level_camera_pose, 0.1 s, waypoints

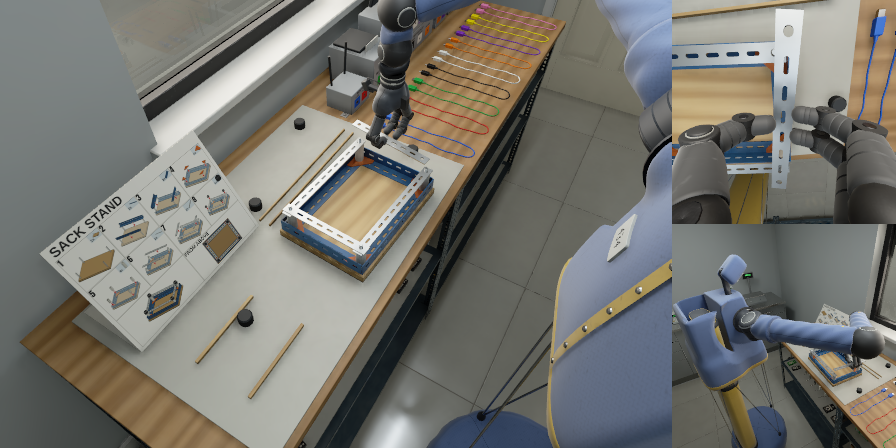R 121 845 994, 0 100 1, 66 -1 75, 17, tips 0 -21 160, 15 18 160, -15 18 160. Base. Camera 987, -2 77 64, 100 2 0
R530711499500600501566499575017t500500500i500500500m500500500 B500500500

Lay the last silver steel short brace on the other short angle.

R532714495500600500559500581003t500520486i500485491m500486493 B500501500
